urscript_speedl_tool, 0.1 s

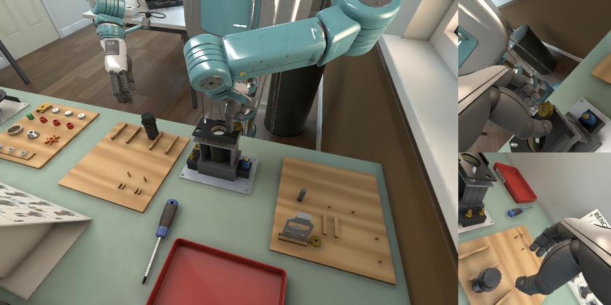R -281 364 560, 0 100 -1, 10 -1 -99, 50, tips 15 14 124, 21 80 126, 4 79 125. L 17 373 447, -2 100 1, -40 0 -92, 37, tips 16 -21 125, 21 -73 125, 4 -72 125. Base. Camera 567, 0 74 67, 100 -1 0

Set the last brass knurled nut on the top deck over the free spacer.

speedl(in_tool([0.000, 0.000, 0.000, 0.00, 0.00, 0.00]), a=5) # right
rq_move(121) # right
set_thumb([0.000, 0.000, 0.000]) # right
set_index([0.000, 0.000, 0.000]) # right
set_middle([0.000, 0.000, 0.000]) # right
speedl(in_tool([0.057, 0.037, -0.116, 0.00, 0.03, -1.02]), a=5) # left
rq_move(156) # left
set_thumb([0.000, 0.000, 0.000]) # left
set_index([0.000, 0.000, 0.000]) # left
set_middle([0.000, 0.000, 0.000]) # left
set_base([0.000, 0.000, 0.00])
